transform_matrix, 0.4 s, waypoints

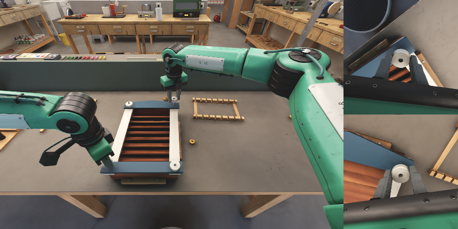R 685 -9 116, 1 -1 -100, 46 -89 1, 34. L 362 211 115, -1 0 -100, 71 71 -1, 34. Base. Head 0 44. Camera 139 0 538, 72 0 -70, 0 -100 0
right matrix: 0.889 0.458 0.013 0.685 0.458 -0.889 -0.009 -0.009 0.008 0.014 -1.000 0.116; gripper: 0.034
left matrix: -0.706 0.708 -0.011 0.362 0.708 0.706 0.000 0.211 0.008 -0.008 -1.000 0.115; gripper: 0.034
base: 0.000 0.000 0.000
head: 0.002 0.766

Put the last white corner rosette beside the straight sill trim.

right matrix: 0.889 0.458 0.013 0.684 0.459 -0.889 -0.011 -0.008 0.007 0.016 -1.000 0.105; gripper: 0.024
left matrix: -0.706 0.708 -0.010 0.361 0.708 0.706 -0.001 0.212 0.006 -0.007 -1.000 0.104; gripper: 0.024
